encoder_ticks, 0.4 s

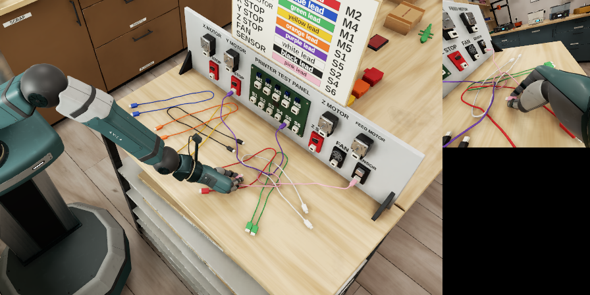R joints -43 51 93 -21 68, 566 522 14, 3 79 -62, 99 -8 -6, 1, tips 13 35 125, 16 56 127, 7 45 63. Torso joints 611. Base. Camera 1023 33 1009, -45 42 -78, 69 73 -1
1559,2623,3104,1805,2820,1,13,35,125,16,56,127,7,45,63,611,0,0,2048

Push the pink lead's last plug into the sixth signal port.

1559,2620,3083,1863,2785,0,15,45,122,18,45,123,7,45,63,610,0,0,2048
